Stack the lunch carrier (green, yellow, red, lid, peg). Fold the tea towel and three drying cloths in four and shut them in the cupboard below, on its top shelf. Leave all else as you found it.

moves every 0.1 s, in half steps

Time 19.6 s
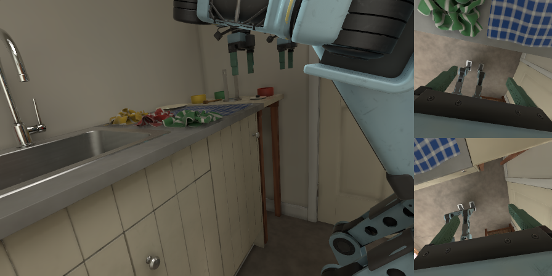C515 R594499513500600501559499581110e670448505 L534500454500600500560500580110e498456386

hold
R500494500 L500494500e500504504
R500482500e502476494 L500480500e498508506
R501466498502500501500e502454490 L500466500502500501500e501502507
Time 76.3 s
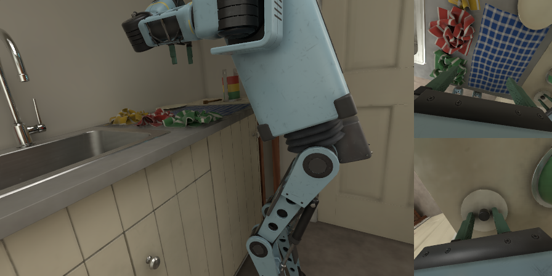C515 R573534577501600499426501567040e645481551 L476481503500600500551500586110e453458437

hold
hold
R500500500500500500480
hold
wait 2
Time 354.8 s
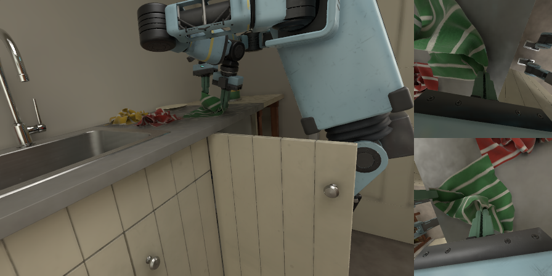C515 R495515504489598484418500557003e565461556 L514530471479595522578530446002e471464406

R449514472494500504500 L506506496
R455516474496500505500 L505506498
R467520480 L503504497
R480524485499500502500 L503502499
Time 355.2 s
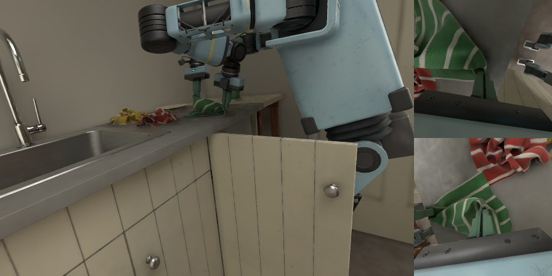C515 R485519498487597480418500557003e558464549 L515531471479595522578530446002e471465407

R491528492
R496530494
R497530492 L500500500
R497532492
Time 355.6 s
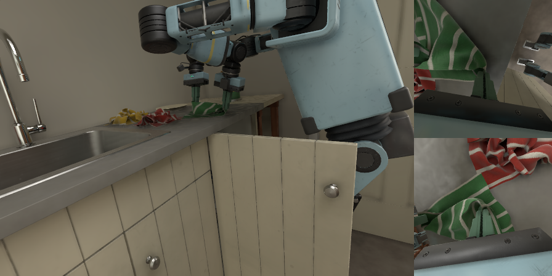C515 R484524496487597480418500557003e557468547 L516531471479595522578530446002e471465407

R496532494
R498530495
R499528493
R498524495e496506494
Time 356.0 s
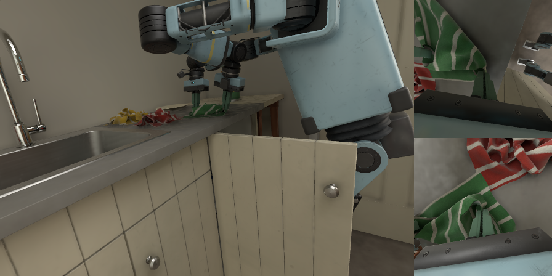C515 R483532495487597480418500557003e556472545 L516531471479595522578530446002e471465407

R498516495
R499508497
hold
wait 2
R500506500
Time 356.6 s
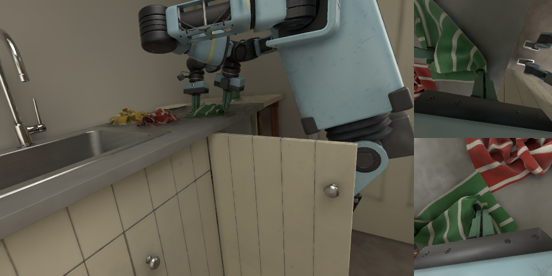C515 R482534494486597480418500557003e556472545 L516531470479595522578530446002e471465407

R500508500
R500508500
R499508502
R500504500
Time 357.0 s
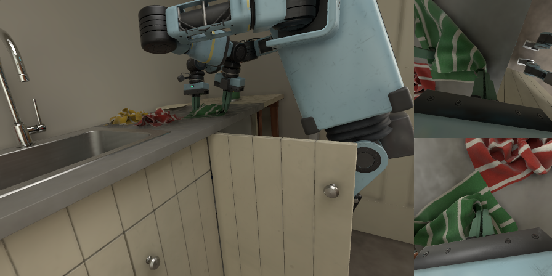C515 R482535494487597480418500557003e555473544 L516531470479595522578530446002e471465407

R501504498
R500506500
R498508499
R499508497
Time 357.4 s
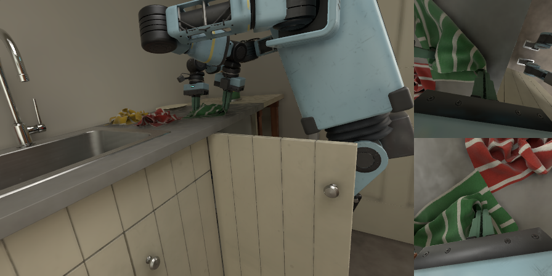C515 R482535494486597480418500557003e555473544 L516531470479595522578530446002e471465407

hold
R500510500
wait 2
L499492497501500498500
L500482496499500497500
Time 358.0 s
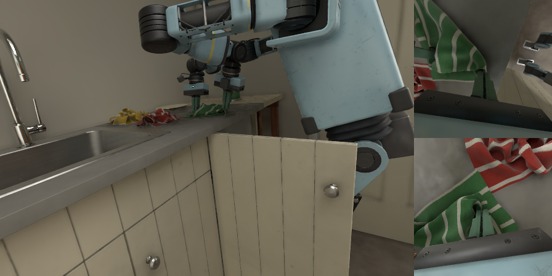C515 R482535494486597480418500557003e555473544 L516531470479595522579530446002e471465406

L500478496497500497500
L502478496495500496500
L502478496496500494500
L500478496498500495500
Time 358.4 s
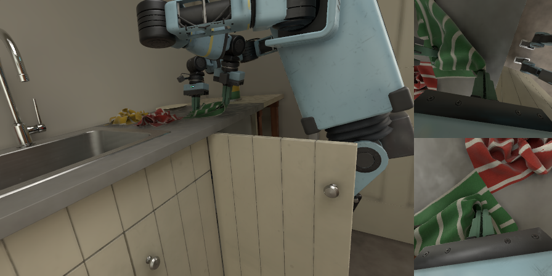C515 R482535494486597480418500557003e555473544 L516526469483597519579525445002e471462405

L500478496497500497500
L501480494497500497500
L502480496497500497500
L502478496496500494500
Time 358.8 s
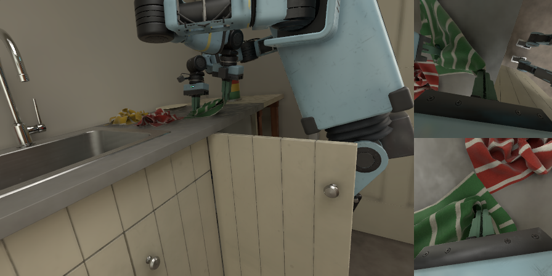C515 R482535494486597480418500557003e555473544 L517521468485597518580522444002e470459404

L502478496
L502478494498500495500
L502478494496502494500
L500480496
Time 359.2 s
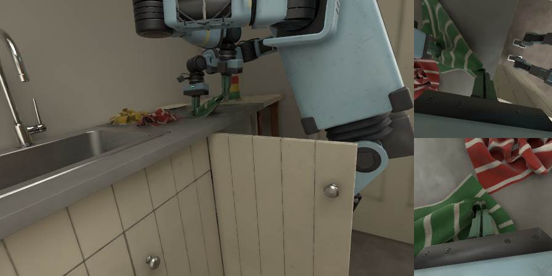C515 R482535494486597480418500557003e555473544 L517517467489598515581518444002e470457402

L501488498
L501496498498500499500
hold
hold
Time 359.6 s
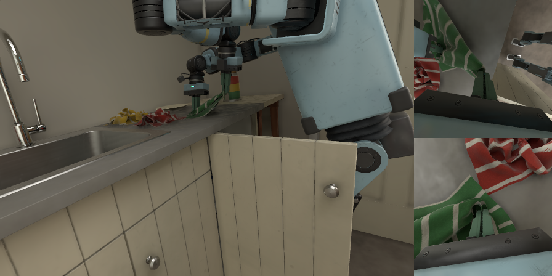C515 R482535494486597480418500557003e555473544 L517515467490598514581517443002e470456402

hold
L501494498
R500510500 L502488496
L502484496
L502484496
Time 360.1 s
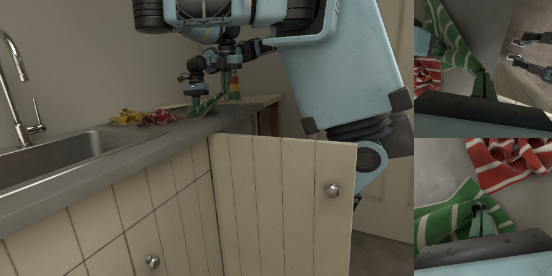C515 R482535494486597480418500557003e555473544 L517513466489598514581517444002e470455402

L504484495
L504484495
hold
hold
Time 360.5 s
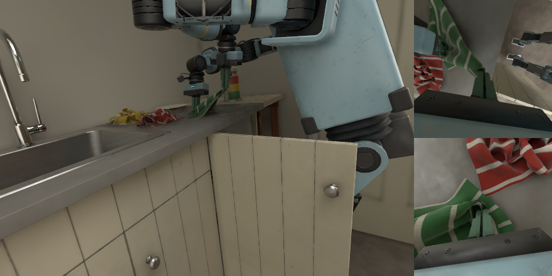C515 R482535493487597479418501557003e555473544 L517510466489598514581517444002e471453401

hold
hold
L503492497
L504486495e502484496
L504482495
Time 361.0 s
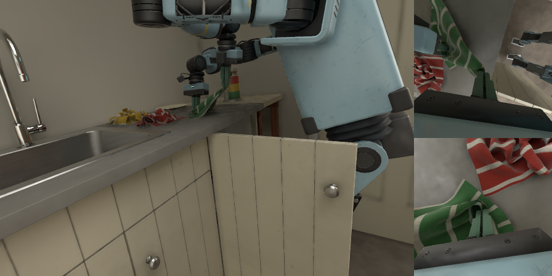C515 R482535493487597479418501557003e555473544 L517509465489598514581517444002e471452401

L506482496
L506482496
L504484495
L504488495
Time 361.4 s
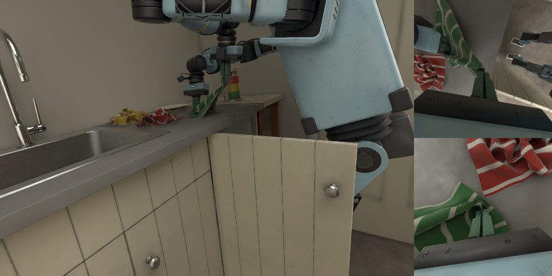C515 R482535493487597479417501556003e555473544 L517506465489598514581517444002e471450400

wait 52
R498512504
R497516503
R497518503
R497520503
hold
hold
hold
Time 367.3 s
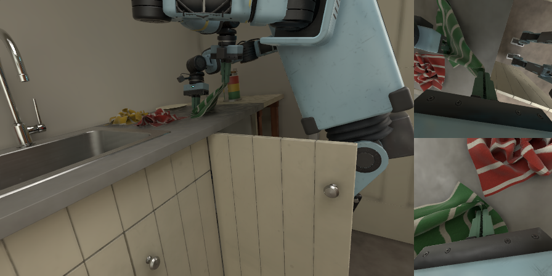C515 R482535493487597479417501556003e555474544 L517506465489598514581517444002e471449400

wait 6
L503492497
L503488497
L504486495
L504484495
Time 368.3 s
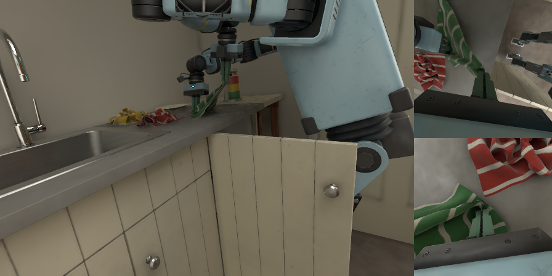C515 R482535493487597479417501556003e555474544 L517504464489598514581517444003e471449400

L504482495
L505482493
hold
hold
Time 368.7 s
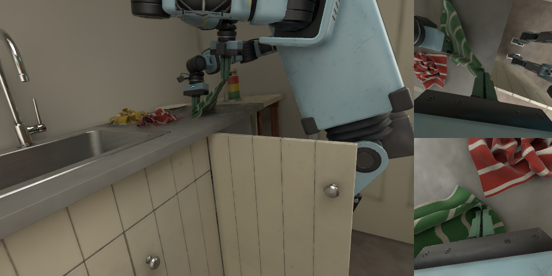C515 R482535492487597478417501556003e555474544 L517502464488598514581518444003e471447399

L507494499
hold
hold
L506490496
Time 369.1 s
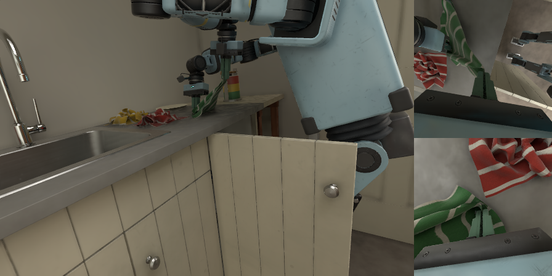C515 R482535492487597478417501556003e555474544 L517502464488598514581518444003e471447399

L507484494
L507482494
L509482495
L509480495
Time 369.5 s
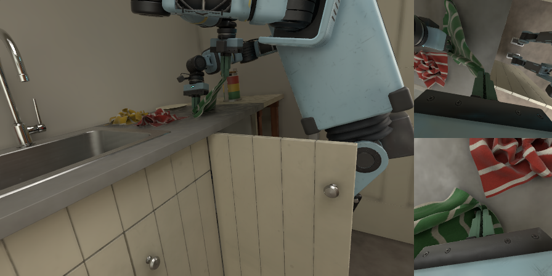C515 R483535492487597478417502556003e555474544 L518500463488598514581518444003e471446399

L509480495
hold
R495522511 L506490496
hold
hold
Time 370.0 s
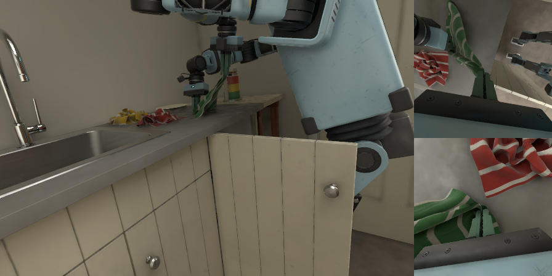C515 R483535492487597478417502556003e555474544 L518498463488598514581518444003e472445398

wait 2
R495520511 L504494500
L498498504
L492500508
L489502511
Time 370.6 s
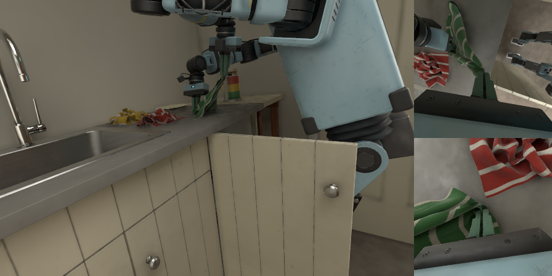C515 R483535492487597478417501556003e555474544 L516499464489598514581517444002e471446398

R495516511 L486504513
R499512513 L483504514
R504504517 L482500512500500496500
R512484523505502498500 L481492509498500495500
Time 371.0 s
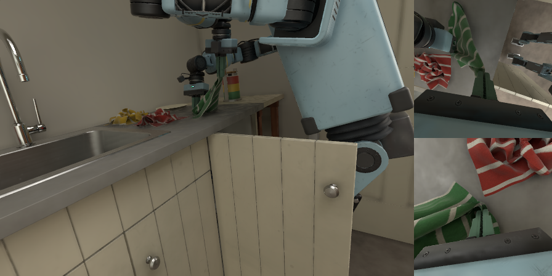C515 R483535494486597479418500557003e556474545 L513500467491599514581516443002e471448398

R521462528505502498500 L482482506498500495500
R527442533505500498500 L484474502497500492500
R532438538506500496500 L483474499497500492500
R531436539506500496500e525454528 L482474501497500492500
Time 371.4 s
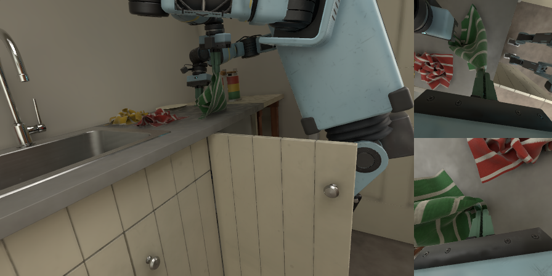C515 R488524501488598484418499557003e560467551 L509495467496599512582510443002e471447395

R529436539506502496500 L482472501496500490500
R530436537506502496500 L482472501496500490500
R531438535504500495500 L483474499497500492500
R530436537504500495500 L481472503497502492500
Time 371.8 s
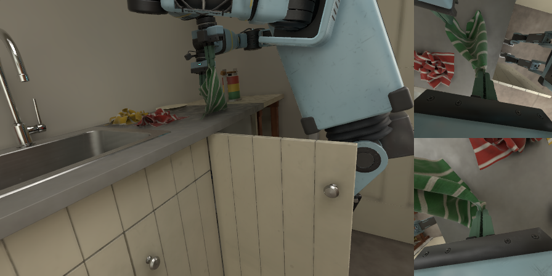C515 R495510509490599488418499558003e566458556 L505489467503600509582503443002e471446393

R532436538503500497500 L480470507496502494500e503486499
R534436536505500498500 L477468514498500495500
R534436536505502498500 L472466521
R535438535504502495500e530462515 L468468523
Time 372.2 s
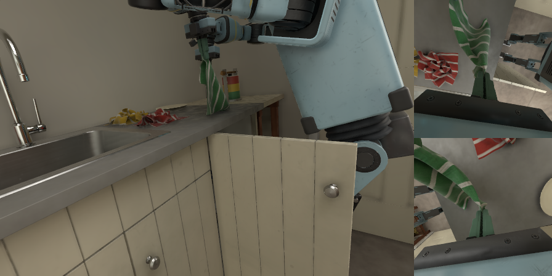C515 R502496517492599492419498558003e573451561 L500482470507599508582499442002e472443394

R536436537504500495500e533460514 L467466527
R537436535 L468464530
R537436535503500497500 L468464530
R539438536504500495500 L468466530
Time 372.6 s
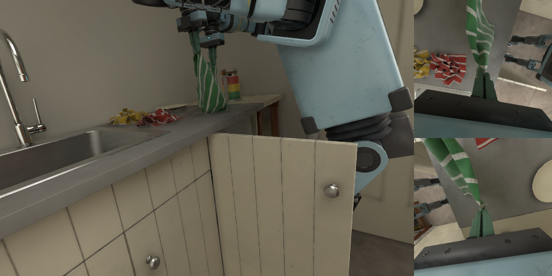C515 R510482525494600495419498558003e580443564 L493474476507599507582499442002e473440399

R537438535 L466464529
R532442533503500497500 L469466526
R529450530503500497500 L475472522
R521464518e519478502 L481482514
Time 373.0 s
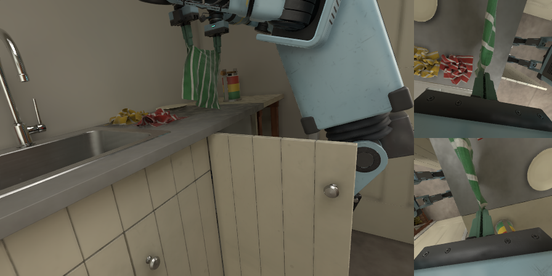C515 R518469532496600497418498558003e586438566 L486467482507599508582499442002e475437405

R511482509 L488490508
R505494504503500499500
hold
hold
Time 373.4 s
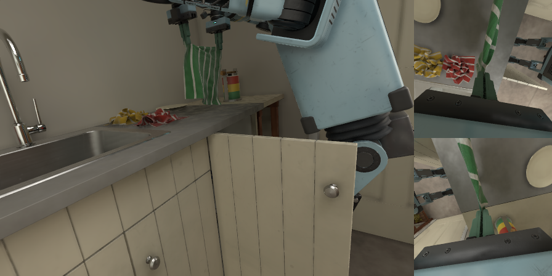C515 R519467533496600498418498558003e588436566 L485465483507599508582499442002e475437406

L500500500
hold
hold
hold
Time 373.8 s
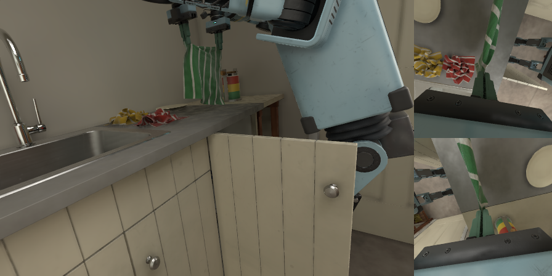C515 R519467533496600498418498558003e587436566 L485465483507599508582499442002e475437406

hold
hold
hold
hold
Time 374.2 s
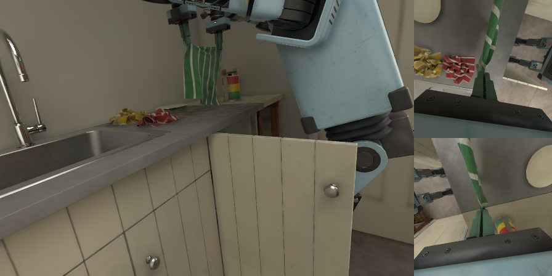C515 R519467533496600498418498558003e587436566 L485465483507599508582499442002e475437406

hold
L500500500498502499500
L500500500498506499500
L500500500500516500500
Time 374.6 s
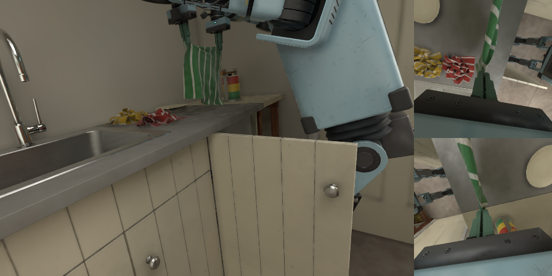C515 R519467533496600498418498558003e587436566 L485465483507599507580498441002e475437407

L500500500501524498500e500500500
L500500500501528498500e503488497
L500500500501530498500e504486500
R500498500 L500498500501532498500
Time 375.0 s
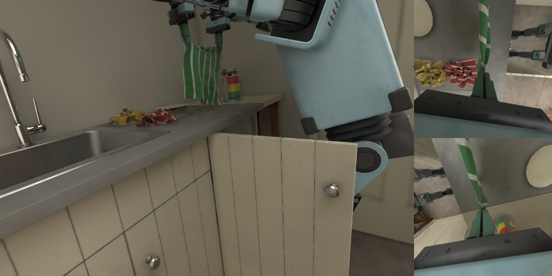C515 R519467533496600498418498558003e587436566 L485465483510599506567498426002e476435407

L500502500501534498500
L500502500501534498500
L497500501501532498500e501500507
L497500501501532498500e504492502
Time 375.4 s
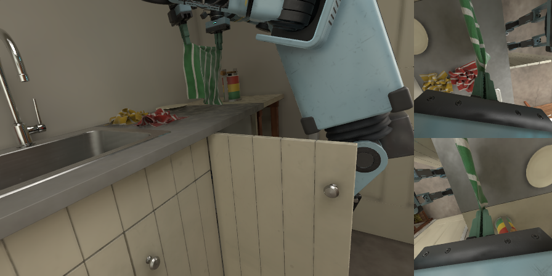C515 R519467533496600498418498558003e587436566 L485466483512599504549498413002e476436408

L500500500501532498500e506486502
L501500498501532498500
L500500500501532498500
L500502500501534498500e505490504
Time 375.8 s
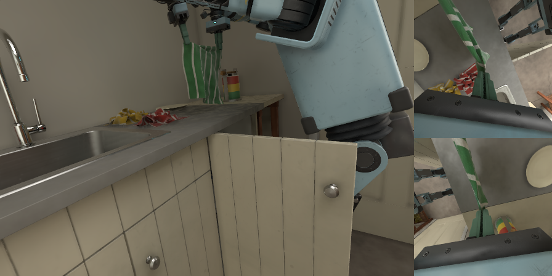C515 R519467533496600498418498558003e587436566 L485465483515599501523498403002e476435409

L500500500500534500500
L498498499500532500500e506490502
R500500500 L498502499501532498500
L498500499501532498500e504494506
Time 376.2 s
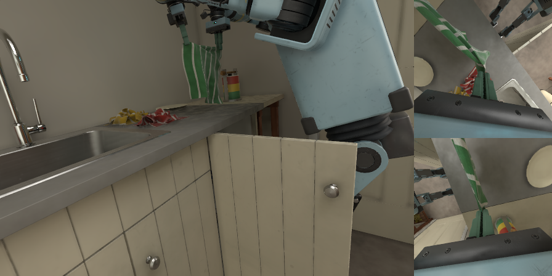C515 R519467533496600498418498558003e587436566 L484466483516599498498498400002e477434410

L498498499501532498500e507484503
L500500500501530498500
L501502498500526500500
L498498499500518500500e504494502
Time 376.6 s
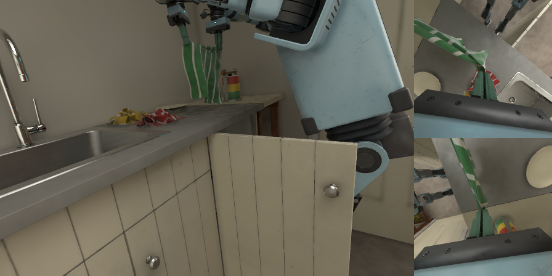C515 R519467533496600498418498558003e587437566 L484466484516599496476500403002e478432411

L498500499500510500500
hold
hold
hold
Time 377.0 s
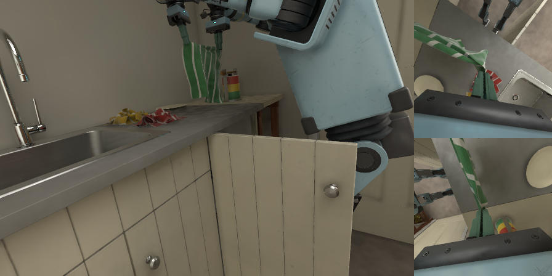C515 R519467533496600498418498558003e587436566 L484466484517599495472500404002e479431412

L499500497
hold
hold
hold
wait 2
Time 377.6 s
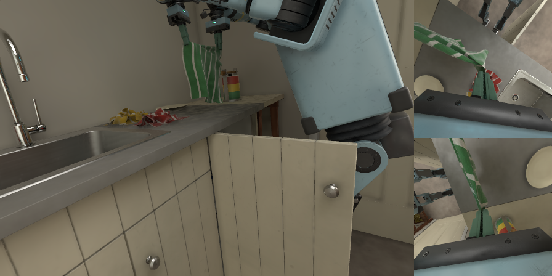C515 R519467533496600498418498558003e587436566 L484466484517599495472500404002e479431411

hold
R502502501 L499500497498498499500
R504502500 L502502496497494501500
R510504498 L508504492499484502500
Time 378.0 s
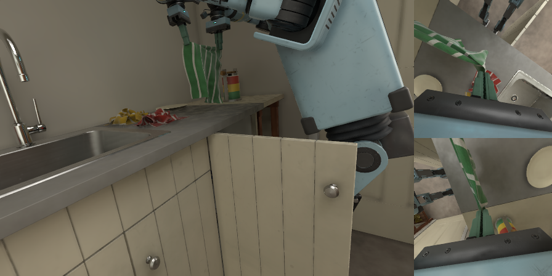C515 R520467533496600498418498558003e587436566 L485466483517599495475499403002e479431411

R514506493501502498500 L513506490499476502500e498490480
R517506490 L516506487499470502500
R520506489 L518506488498468504500
R520508489501500498500 L518506488498466504500
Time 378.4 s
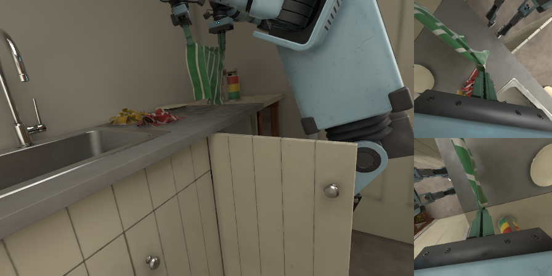C515 R523468530497600498419499558003e589437567 L489467481515599498496499400002e478430407

R519508491 L520506489499466502500
R519508491503500499500 L518506488499466502500
R518508488 L518508488499466502500
R518506488 L518508488499466502500e502488479
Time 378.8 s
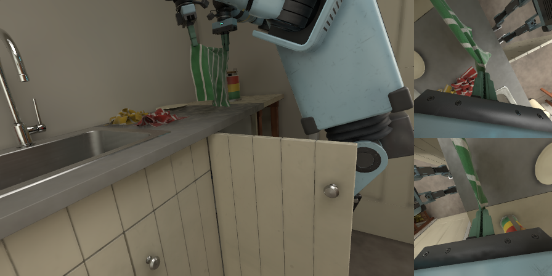C515 R527470528497600500419498558003e591437568 L493469479514599502522499402002e478429402

R518506488501500498500 L518506488499466502500
R520506489 L520506489499468502500
R520508489501500498500 L520506489497468501500
R518508488e512494503 L517506490497466501500
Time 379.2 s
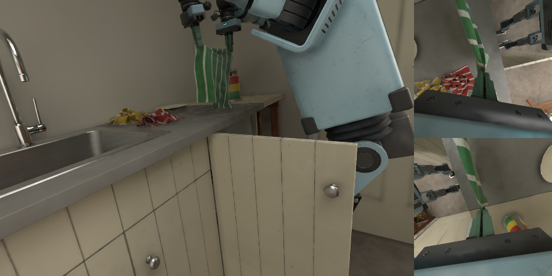C515 R532472526498600500419499558003e593438569 L497470476511599503546498411002e478426399

R518506488501500498500 L517506490499466502500
R518506488 L520508489501468503500e507484483
R518506488 L519508486499468502500
R518506488501500498500 L518506488499468502500
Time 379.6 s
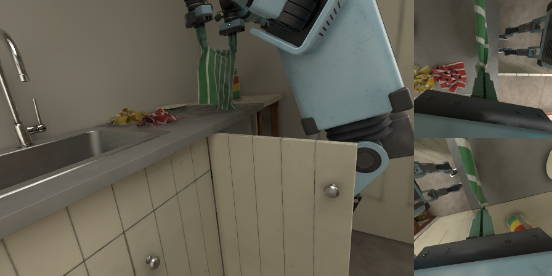C515 R536473523499600501419499558003e594437569 L501472474508599506566499425002e480423395

R517506490 L517506490499468502500
R517510490 L517510490498470504500
R517514492 L517514492500474504500
R513522495 L513520495502482505500
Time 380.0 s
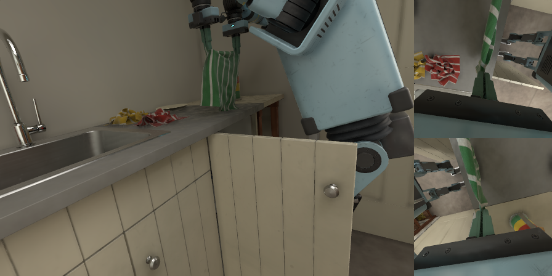C515 R539475521499600501419499558003e596438570 L505474472504600507580501440002e481421394

R512530498503500499500 L510528498506490507500e501496492
R507536503 L504536500508496508500e501498494
R500538504 L500538504507498509500
R491542511 L492542509509500510500
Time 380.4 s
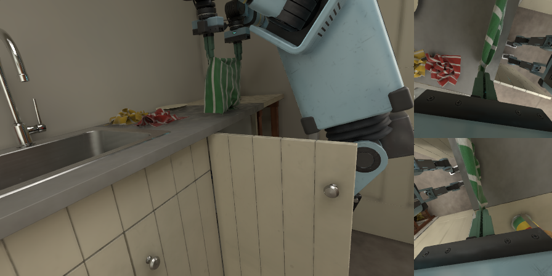C515 R540484522500600502419499558003e597441571 L505482472497599512582509443002e481421393

R481540518 L482540516510500513500
R475538522503500499500 L472538519510500513500
R473538523 L471538522510500513500
R471538522 L469538522512500514500
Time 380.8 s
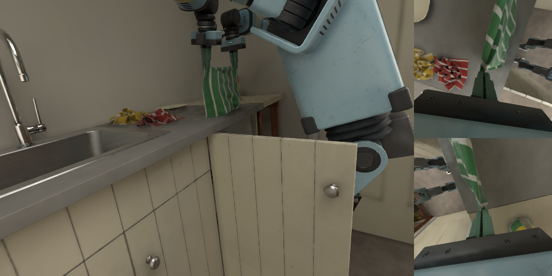C515 R534492527501600503419499558003e595446572 L500491476488597520580521444002e479424394

R470536524503500499500 L469538522511500515500
R472538525 L469538522511500515500e499506513
R471538522503500499500e486512498 L471538522511500515500e496508516
R473538523 L471536522510500513500e496514516
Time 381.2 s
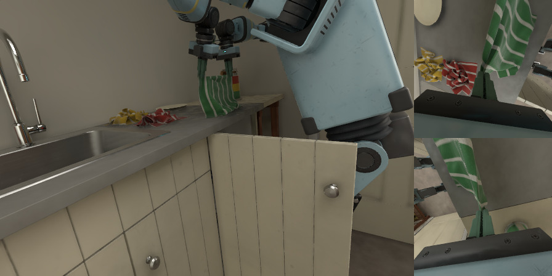C515 R528500532502600505419499558003e591450571 L493499481477594527577534446002e478427397

R470536524503500499500 L469536522510500513500
R472540525503500499500 L469538522512500514500
R470538524 L471538522511500515500
R471536522503500499500 L472538521511500515500
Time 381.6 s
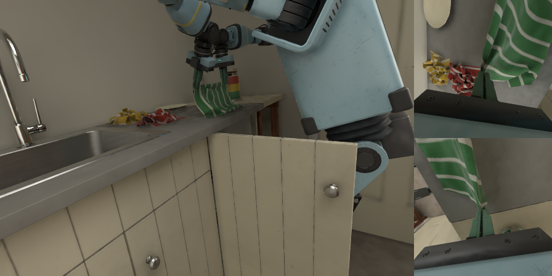C515 R521509537503600506419499558003e588454571 L487508486468588534573546449002e476431400

R473536523 L469536522512500514500
R473536523503500499500 L470536520510498513500
R473534523 L472532521508498512500
R475526522 L472526519505500509500
